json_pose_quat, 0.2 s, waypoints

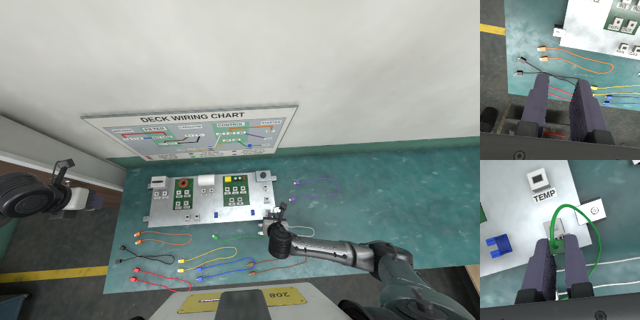R 226 -148 86, 49 -7 -87, -15 -99 0, 13. L 300 450 337, 0 0 -100, 0 -100 0, 24. Base. Head -4 69. Camera 216 -3 851, 36 -2 -93, -6 -100 0
{"right": {"position": [0.226, -0.148, 0.086], "rotation": [0.019, 0.964, -0.073, 0.256], "gripper": 0.013}, "left": {"position": [0.300, 0.450, 0.337], "rotation": [0.000, 1.000, 0.001, 0.001], "gripper": 0.024}, "base": [0.000, 0.000, 0.000], "head": [-0.063, 1.201]}

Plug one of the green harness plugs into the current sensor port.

{"right": {"position": [0.238, -0.145, 0.079], "rotation": [0.000, 0.962, -0.005, 0.273], "gripper": 0.000}}
